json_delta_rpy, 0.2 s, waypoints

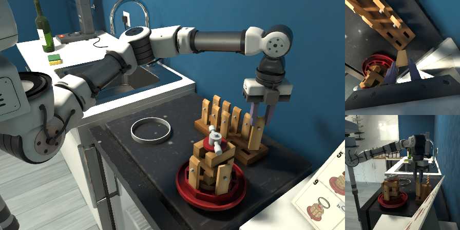R 754 -226 166, 0 0 -100, 77 -64 0, 29. Base. Camera 175 -510 568, 56 63 -54, 75 -67 0

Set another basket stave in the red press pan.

{"arm": {"position": {"x": -27.9, "y": -11.5, "z": 3.9}, "rotation": {"roll": 0.0, "pitch": 0.0, "yaw": 22.5}, "grip": 0.16}, "base": {"forward": 0.0, "left": -0.1, "turn_left": 0.0}}
